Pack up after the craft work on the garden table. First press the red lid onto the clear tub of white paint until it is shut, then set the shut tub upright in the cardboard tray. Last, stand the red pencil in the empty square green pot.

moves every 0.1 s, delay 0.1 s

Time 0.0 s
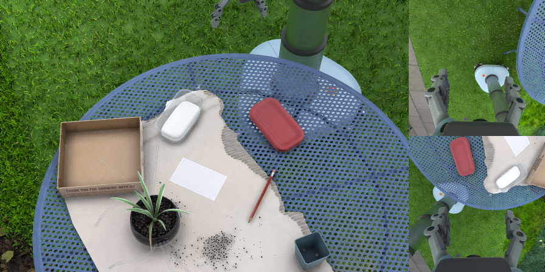C558 R518785513500600500407500463104e451712553 L685806511500600500407500463104e656761584

hold
R503504497500499500500
R508511493500498500500
R514519488501497500500
R519526483501496501500
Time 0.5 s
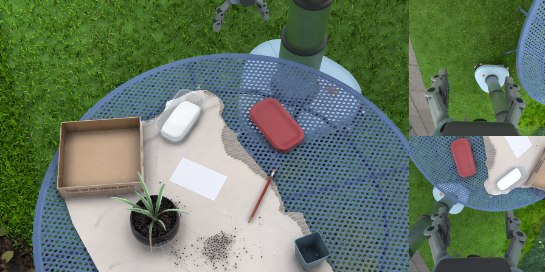C558 R521789510501600500408501461104e459733560 L685806511500600500407500463104e656761584

R524531479501495501500
R529536476501494501500
R531540473501494501500
R533542472501493501500
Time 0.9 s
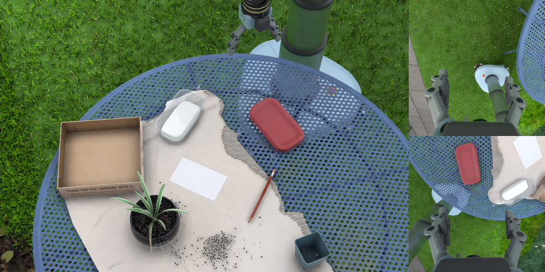C558 R531803499500600502411501454104e489761564 L685806511500600500407500463104e656761584

R533542471500493502500
R533541472500493501500
R531539473500493501500
R524531478500495501500
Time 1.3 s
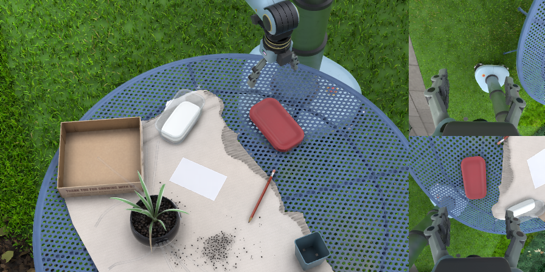C558 R544819487499600504416501446104e514769559 L685806511500600500407500463104e656761584

R517521485500496501500
R509510492499498500500 L500499501
hold
R500500500
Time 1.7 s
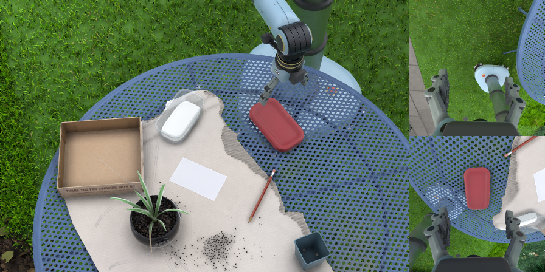C558 R548825483498600504418500443104e521769555 L685806511500600500407500463104e656761584

hold
hold
R500502500 L500502500
R499507500e500507500 L500507500e500507500
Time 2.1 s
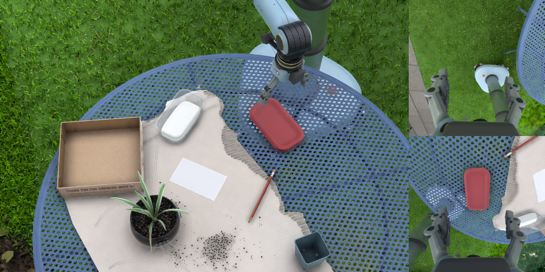C558 R548825483498600504418500443104e521769556 L685806511500600500407500463104e656761584

R500514500e500516500 L500514500e500516500
R500522500e500523500 L499522501e500523500
R500527500e501524500 L500527500e499524501
R500527501e500523500 L500527500e500523501
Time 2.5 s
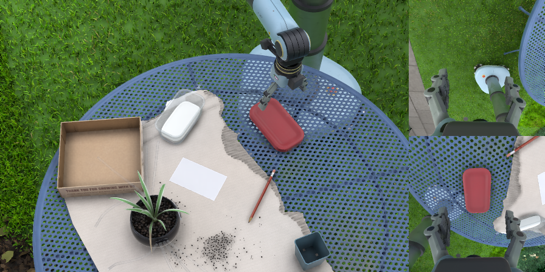C558 R548833483498600504418500443104e521776556 L685814511500600500407500463104e656769584

R500525501e500522500 L500525500e500523500
R500522500e500522500 L500522500e500523500
R500522500e500522500 L500522501e500523500
R500521500e500522500 L500521501e500523500
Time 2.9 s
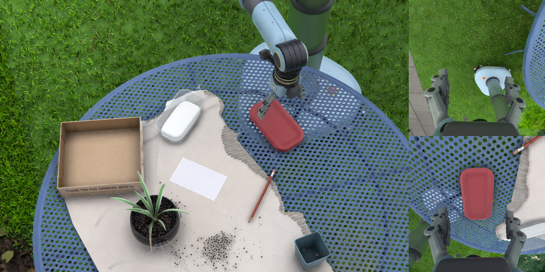C558 R548843483498600504418500443104e521786556 L685824511500600500407500463104e656778584

R500521501e499522500 L500521501e500523500
R499520500e499522500 L500520500e500523500
R499517500e499522499 L500517500e500522499
R500510500e499517499 L500510500e500517499
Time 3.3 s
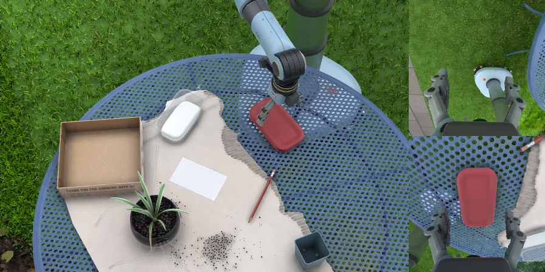C558 R548851483498600504418500443104e521795556 L685832512500600500407500463104e656787584

hold
hold
hold
hold
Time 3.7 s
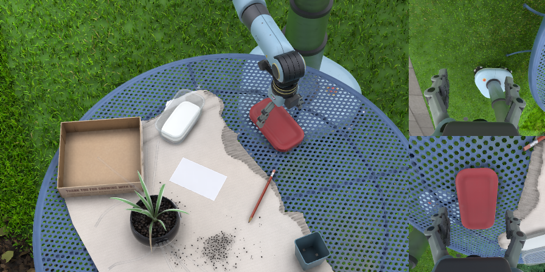C558 R548852483498600504418500443104e521797556 L685833512500600500407500463104e656789584

hold
R500504500
R500508500
R500515499
R500519498500500501500
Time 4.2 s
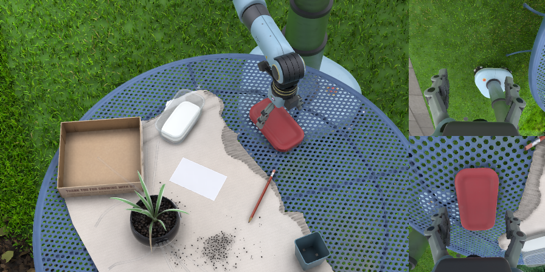C558 R548854483498600504418500443104e521797556 L685833512500600500407500463104e656789584

R500520499
R500518500500501500500
R499514500500501500500
R499511500
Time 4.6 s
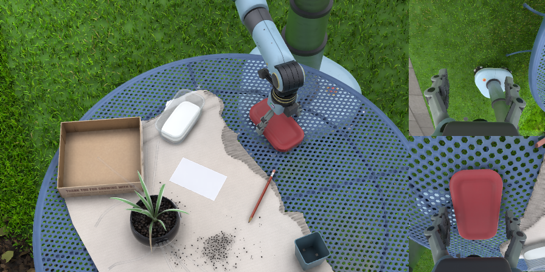C558 R548862482497600504417500444104e523797555 L685833512500600500407500463104e656789584

R500508500
R500505501
R500502501
hold
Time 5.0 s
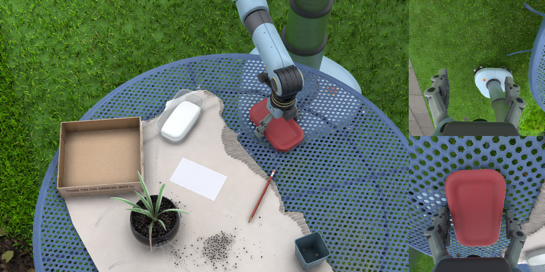C558 R548865482497600504417500444104e523797555 L685833512500600500407500463104e656789584

R500500500500500500460
R500500500500500500460
R500500500500500500460
R500499500500500500490
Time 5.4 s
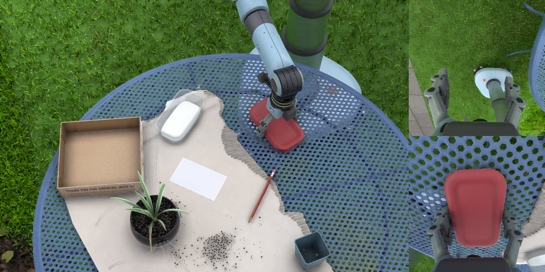C558 R548866482497600504417500444094e523796554 L685833512500600500407500463104e656789584

R500499500500500500490
R500499500500500500490
hold
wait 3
R500496500
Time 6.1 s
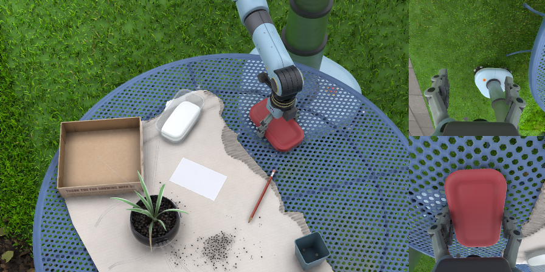C558 R548865482497600505417500444093e524796554 L685833512500600500407500463104e656789584

R500491500
R499482500500503500500
R496474500500507500500
R490468500499512500500
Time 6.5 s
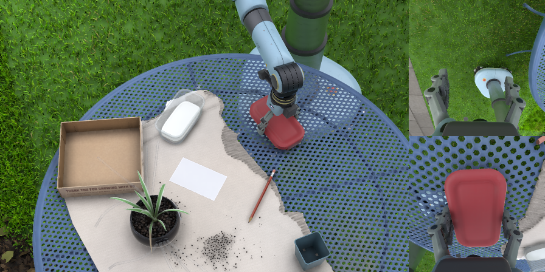C558 R548859482497600504415500448093e522796555 L685833512500600500407500463104e656789584

R484466500499516500500
R474469501499518500500
R466475500500520500500
R458484500500521500500
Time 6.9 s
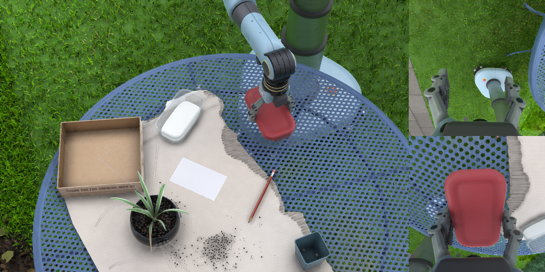C558 R538847483498600503405499469093e510795555 L685833512500600500407500463104e656789584

R455490500499521500500
R453495501499520500500
R453496501499520500500
R452497500499521500500
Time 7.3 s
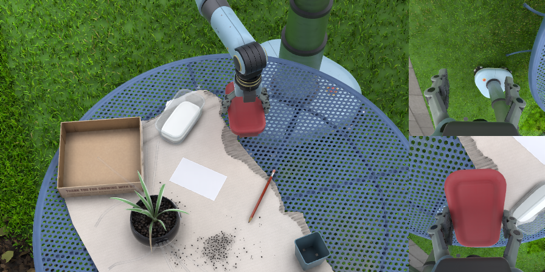C558 R520844483499600503400499498093e489787556 L685833512500600500407500463104e656789584

R452497500498521500500
R452497501498520500500
R452497501499520500500
R452497500499520500500
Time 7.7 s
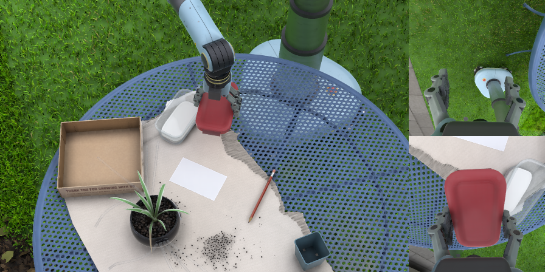C558 R501843484500600501404500526093e471774557 L685833512500600500407500463104e656789584

R454498500499519500500
R458501501498516500500
R463503501499512500500
R473504501499508500500
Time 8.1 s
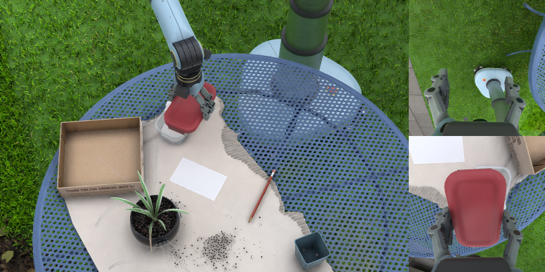C558 R484844484501600499412501548093e460761556 L685833512500600500407500463104e656789584

R482504500
R492503500500501501500
hold
hold
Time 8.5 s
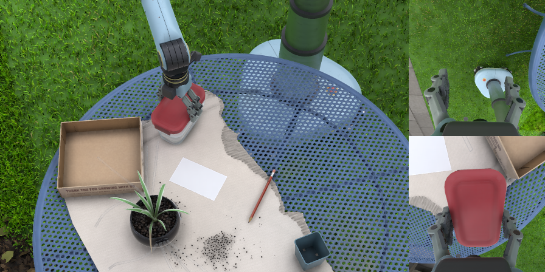C558 R479845484500600499414501551093e459759556 L685833512500600500407500463104e656789584

R500500501
hold
hold
hold
R502505501500500499500
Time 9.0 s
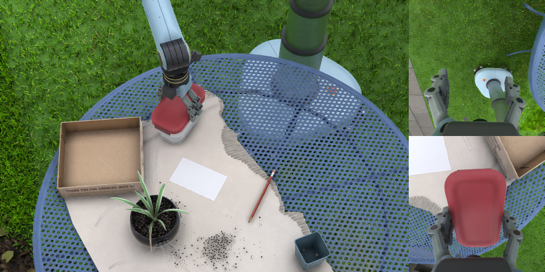C558 R479845485500600499414501551093e459759557 L685833512500600500407500463104e656789584

R503510502500500498500
R503513502
R502510501
R501509501 L500500500
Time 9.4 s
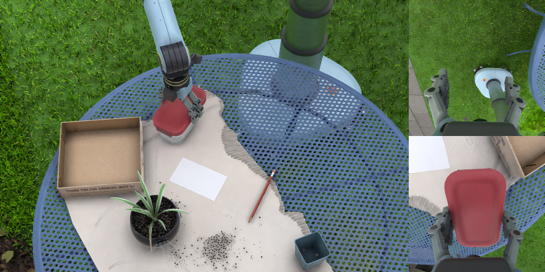C558 R480850485502600499414502551093e461763557 L685833512500600500407500463104e656789584

R500507501
R500506501
R500504500
R500504500501500499500
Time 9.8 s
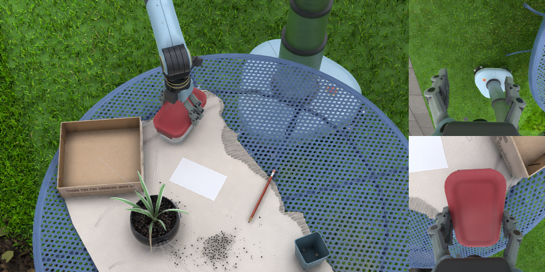C558 R480852485501600498414501551093e463765558 L685833512500600500407500463104e656789584

hold
hold
R500499501
R500496501
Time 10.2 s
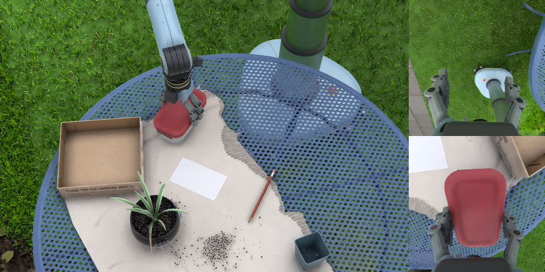C558 R480852485501600499414501551093e463765558 L685833512500600500407500463104e656789584

R500495500
R500496499
R500500500
R500503500
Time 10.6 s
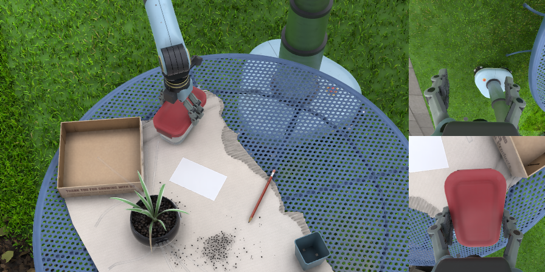C558 R480851485502600500414502551093e462764557 L685833512500600500407500463104e656789584

R500505500
R500505500
R499504501
hold
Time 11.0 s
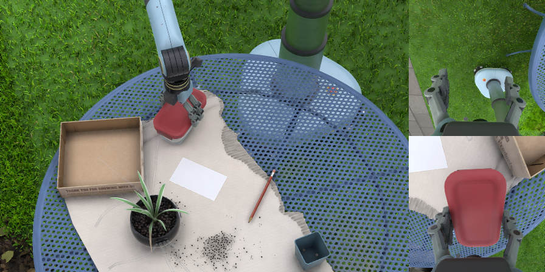C558 R480853485502600500414502551093e463766558 L685833511500600500407500463104e656789584

hold
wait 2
R500503500
R500506500
R501506500
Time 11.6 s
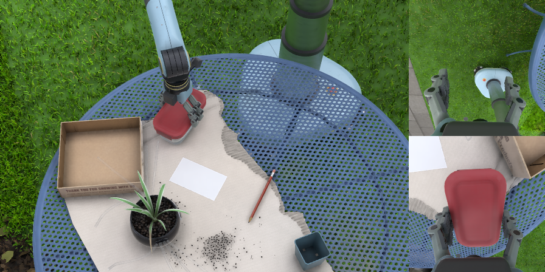C558 R480854485502600500414502551093e464767558 L685833511500600500407500463104e656789584

R500506501
hold
R500506501
hold
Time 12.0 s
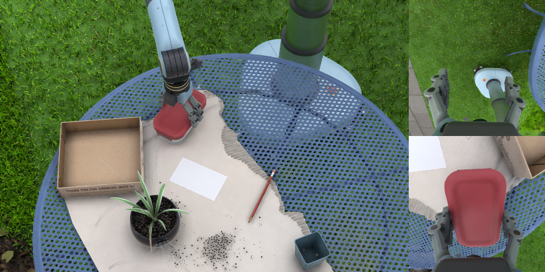C558 R480854485502600500414502551093e464767557 L685833512500600500407500463104e656789584

hold
R500509501
R500512501
R500513501
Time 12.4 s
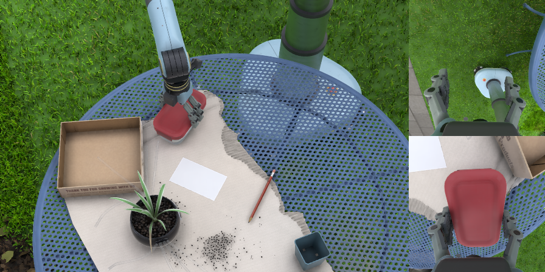C558 R480854485502600500414502551094e465767557 L686833512500600500407500463104e656789584

hold
R500512501500500500490
R500511501501500500490
R500511501501500500490
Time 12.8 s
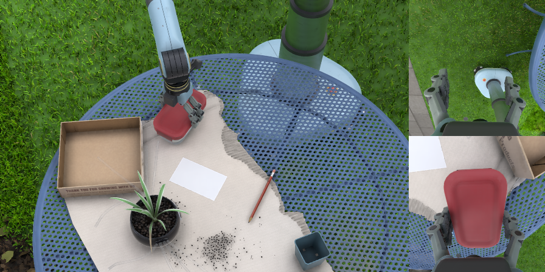C558 R480854485502600499414502551095e465768558 L686833512500600500407500463104e656789584

R500511501500500500490
hold
hold
R500510501
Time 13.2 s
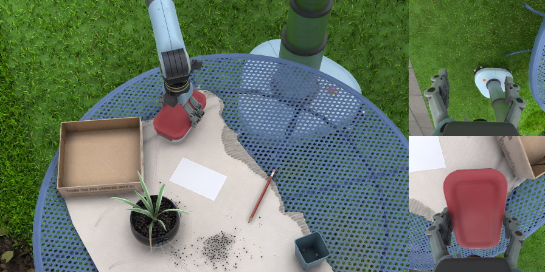C558 R480855485502600500414502551095e465768557 L686833512500600500407500463104e656789584

hold
hold
R500502501
R500495501500500500510
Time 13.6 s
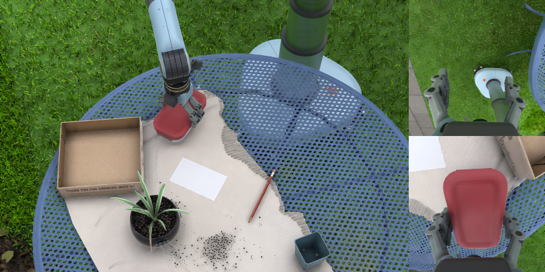C558 R480855485502600500414502551095e465768558 L686833512500600500407500463104e656789584

R500494501
hold
hold
R500499500
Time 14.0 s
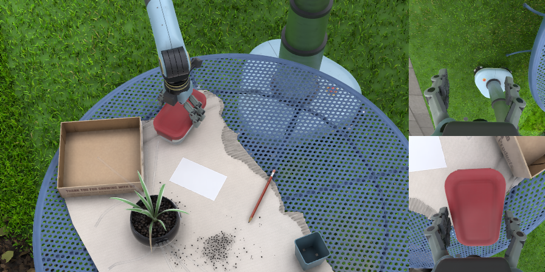C558 R480853485502600500414502551103e464766558 L685833512500600500407500463104e656789584

R500496500
R500492500
R500487500
R500484499499500501500
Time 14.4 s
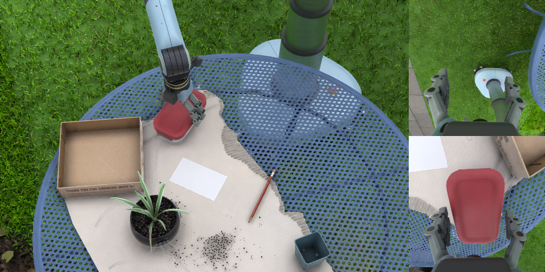C558 R480850485502600500414502551104e462764557 L685833511500600500407500463104e656789584

R500484499
R500488500
hold
hold
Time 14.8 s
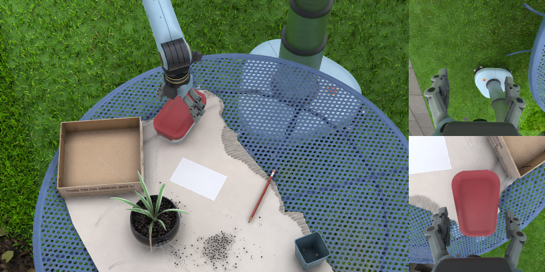C558 R480846485501600499414501551104e459759557 L685833511500600500407500463104e656789584

hold
R500499500500500500460
R500499500500500500460
R500499500500500500460
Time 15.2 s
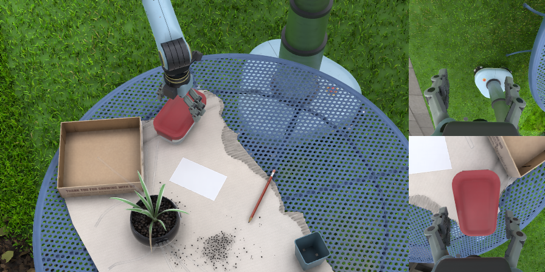C558 R480845485501600499414501551095e459759557 L685833511500600500407500463104e656789584

R500500501500500500460
R500500501500500500460
R500500500500500500460
R500500500500500500460
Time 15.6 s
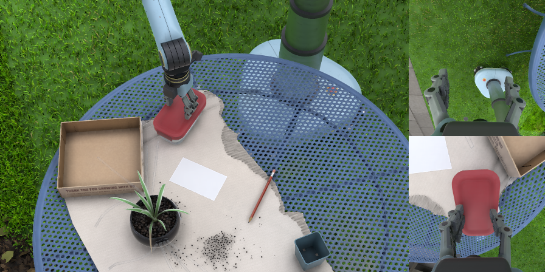C558 R480846485501600499414501551039e459759557 L685833511500600500407500463104e656789584

R500500500500500500460
hold
hold
hold
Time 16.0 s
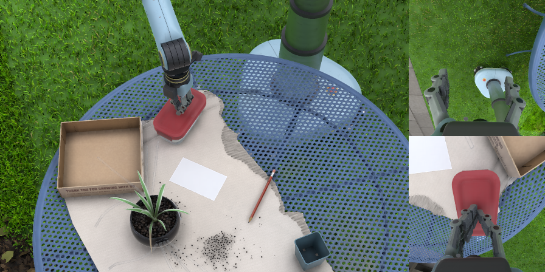C558 R480846485501600499414501551000e459759557 L685833511500600500407500463104e656789584

hold
R500502500
R500506501
R500507501
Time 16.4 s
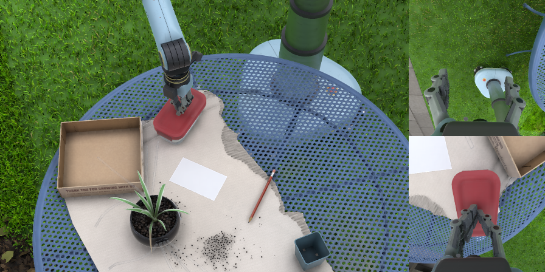C558 R480847485501600499414501551000e459760557 L685833511500600500407500463104e656789584

hold
hold
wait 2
R500500500
R500503500
